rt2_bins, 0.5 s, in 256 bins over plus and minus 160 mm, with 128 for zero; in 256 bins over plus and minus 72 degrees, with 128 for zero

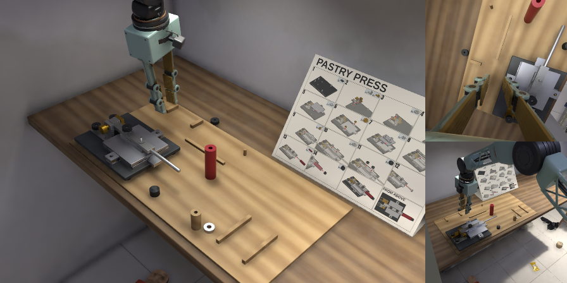R 1087 33 138, 13 2 -99, -98 -16 -13, 37. Base. Camera 382 -864 844, 56 57 -60, 71 -70 0

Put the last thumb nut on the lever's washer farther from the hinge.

0 184 114 120 111 123 200 201 128 128 128
